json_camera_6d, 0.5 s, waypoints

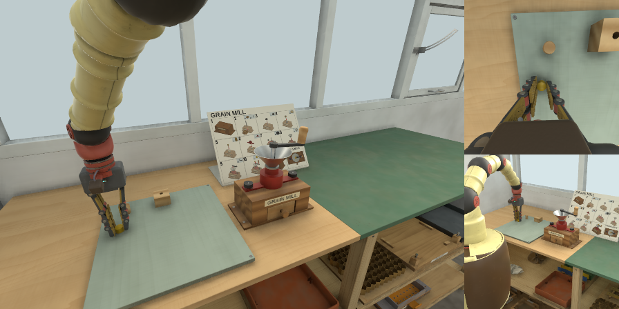R -317 195 605, 3 92 38, 92 -18 35, 20. Base. Camera 428, -2 -92 -38
{"arm": {"position": [-0.317, 0.195, 0.605], "rotation": [-0.387, -0.340, 0.857, 0.921, -0.178, 0.346], "gripper": 0.020}, "base": [0.000, 0.000, 0.000]}

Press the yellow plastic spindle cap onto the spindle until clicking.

{"arm": {"position": [-0.316, 0.163, 0.593], "rotation": [-0.387, -0.340, 0.857, 0.921, -0.178, 0.346], "gripper": 0.000}, "base": [0.000, 0.000, 0.000]}
